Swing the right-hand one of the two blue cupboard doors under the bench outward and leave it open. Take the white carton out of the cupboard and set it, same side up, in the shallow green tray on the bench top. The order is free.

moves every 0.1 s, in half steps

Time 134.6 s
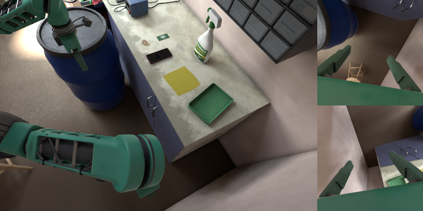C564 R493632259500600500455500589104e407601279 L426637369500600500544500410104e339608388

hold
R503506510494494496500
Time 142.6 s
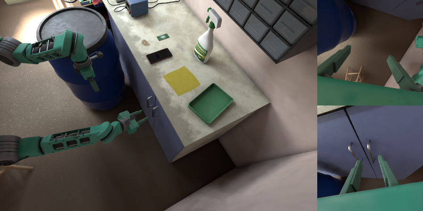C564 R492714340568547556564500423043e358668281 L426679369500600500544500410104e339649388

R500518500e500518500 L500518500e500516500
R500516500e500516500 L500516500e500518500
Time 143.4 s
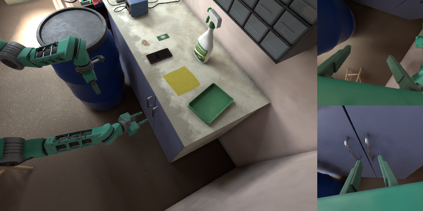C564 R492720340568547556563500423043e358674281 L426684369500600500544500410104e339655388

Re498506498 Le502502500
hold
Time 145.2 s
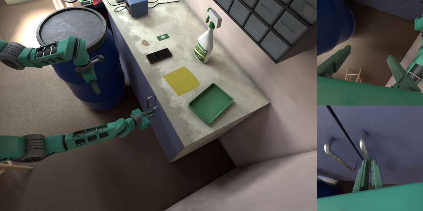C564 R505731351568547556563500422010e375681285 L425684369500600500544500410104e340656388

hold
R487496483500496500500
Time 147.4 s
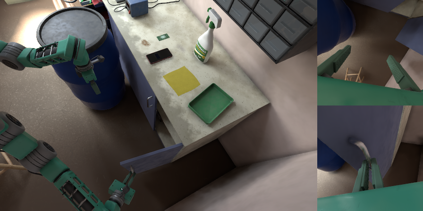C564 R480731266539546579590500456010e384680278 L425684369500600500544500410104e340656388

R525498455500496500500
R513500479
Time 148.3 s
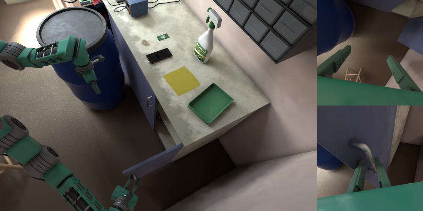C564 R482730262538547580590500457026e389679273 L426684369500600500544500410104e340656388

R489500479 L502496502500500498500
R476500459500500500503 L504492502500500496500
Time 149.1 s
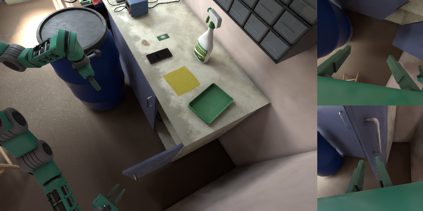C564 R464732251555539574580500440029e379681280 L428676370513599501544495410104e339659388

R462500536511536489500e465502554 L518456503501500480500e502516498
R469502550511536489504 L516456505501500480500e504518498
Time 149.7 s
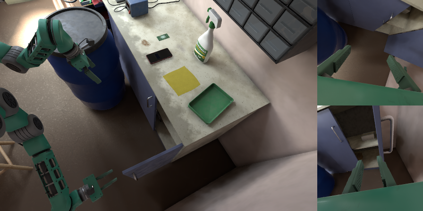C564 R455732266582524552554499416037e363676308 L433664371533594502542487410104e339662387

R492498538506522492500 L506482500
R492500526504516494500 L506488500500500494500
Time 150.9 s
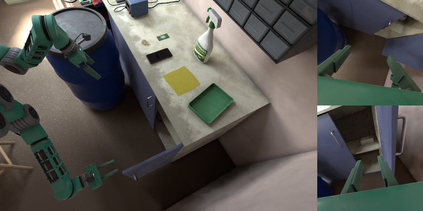C564 R457732277586520548549500413041e360672316 L432661375537593504547485413104e337663385

B497492554
B497491563
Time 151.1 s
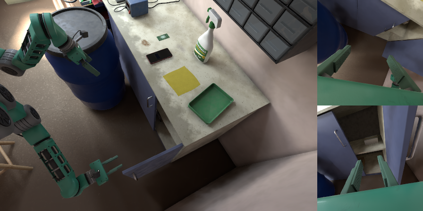C564 R462732283582520554555500417041e361672315 L429661380537593506553485417104e333663383

B496490571
B496489576
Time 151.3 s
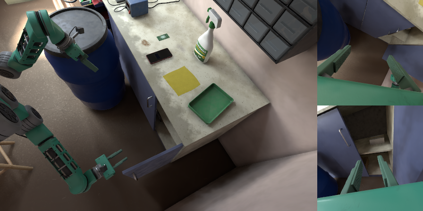C564 R467732293576520562563500423041e364672314 L425661385536593510561485422104e329663379

B496489580
B496488582
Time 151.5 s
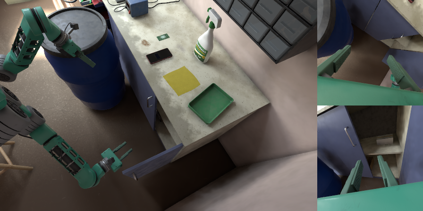C564 R472732304568520570572500430041e367672314 L419661391535593514570485430104e325663373

B496488581
B496489579
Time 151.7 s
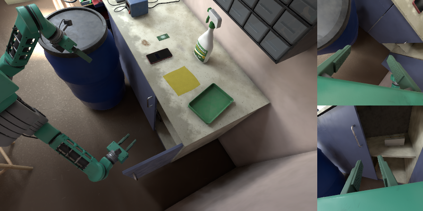C564 R475732317559520578580500439041e370672313 L412661397533593518578484439104e321663368

B496490576
B496490570
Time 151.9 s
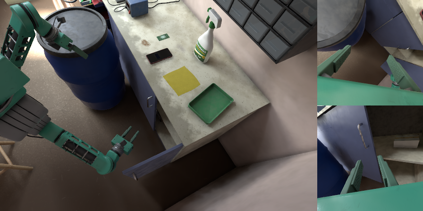C564 R477732329550520584586500449041e373672314 L406661401531593522584484448104e318663362

B497491563
B497492555
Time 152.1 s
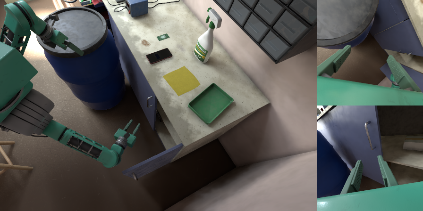C564 R478732339542520589590500457041e375672314 L399661404528593525589484456104e316663357

B497494545
B498495534
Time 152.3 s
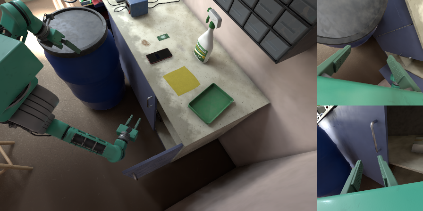C564 R478732346536520591593500464041e377672314 L395661406527593527591484463104e315663353

B499497522
B500498510
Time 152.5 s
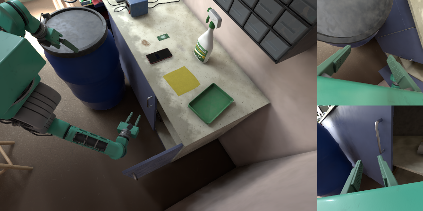C564 R477732350532520593594500467041e378672314 L392661407526593528593485466104e315663351

hold
hold
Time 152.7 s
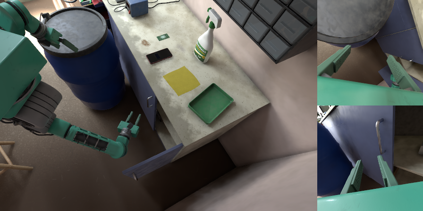C564 R477732351532520593595500468041e378672315 L392661407525593528593485466104e315663351

hold
hold
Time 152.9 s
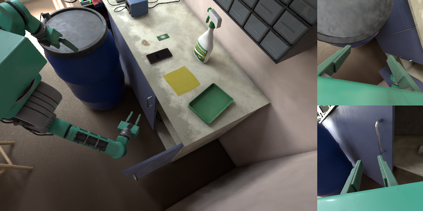C564 R477732351532520593595500467041e378672315 L392661407525593528593485466104e315663351

hold
hold
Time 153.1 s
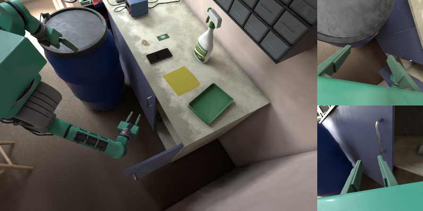C564 R477732351532520593595500467041e378672315 L392661407525593528593485466104e315663351

R528502494496508502503e500510496 Le500498500
R559504487492516506509
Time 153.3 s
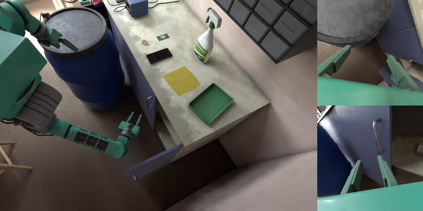C564 R481732350535521591593500464041e378673314 L392661407525593528593485466104e315663351

R589504479487524509500
R608506474485530511516
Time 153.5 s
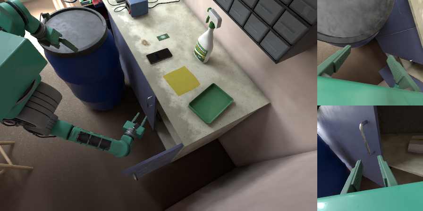C564 R490733348542527587590502456041e380675313 L392661407525593528593485466104e315663351

R618508471481534511500
R618508471481536511522
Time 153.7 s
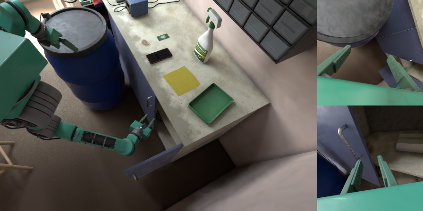C564 R503733345550534580584502446042e383676310 L392661407525593528593485466104e315663351

R620510473481536511500
R621512479483534511521
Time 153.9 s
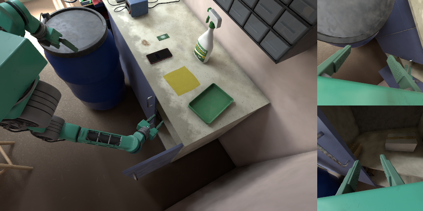C564 R515735342558540571577502436058e388677308 L392661407525593528593485466104e315663351

R621514487485532509500
R620518495490532507500
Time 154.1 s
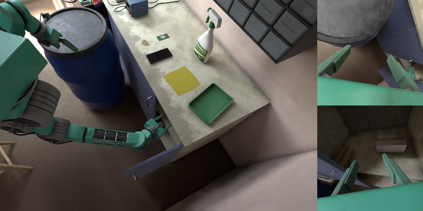C564 R527736341564545562570501428066e395679306 L392661407525593528593485466104e315663351

R618524507492530506500
R613528517494526504500
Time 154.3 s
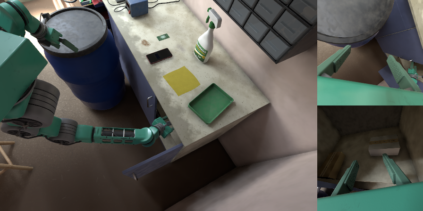C564 R539739342569547555562501422066e403681305 L392661407525593528593485466104e315663351

R613528523496524504500
R611532527496522504500
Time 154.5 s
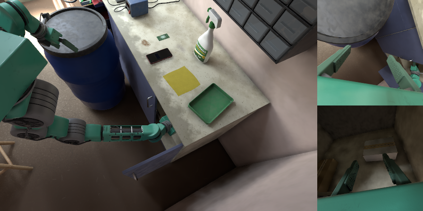C564 R548741344572548551557501418066e413681305 L392661407525593528593485466104e315663351

R608532530498522502500
R606532530498522502500
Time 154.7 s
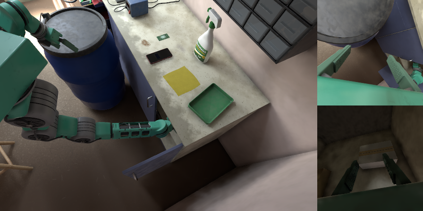C564 R562745348576549543550500413066e424681306 L393661407525593528593485466104e315663351

R602532530498520502500
R599532528498518502500
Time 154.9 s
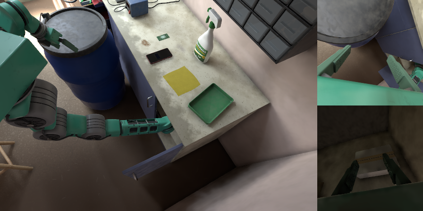C564 R570747351578550539545500411066e435680309 L392661407525593528593485466104e315663351

R585530525498514502500
R569528522498510502500
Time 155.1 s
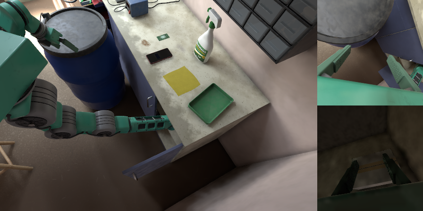C564 R581750354580550534540500408066e446677312 L393661407526593528593485466104e315663351

R551528519
R535528514
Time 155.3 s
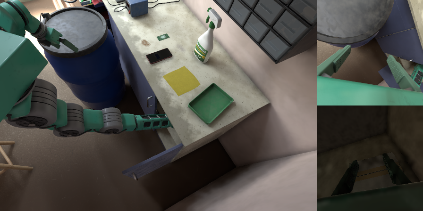C564 R586753356580550533538500408066e454675315 L393661407525593528593485466104e315663351

R518518507
R506508502
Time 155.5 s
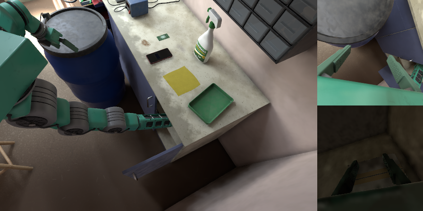C564 R588754357580550533538500408066e457675316 L393661407525593528593485466104e315663351

hold
hold
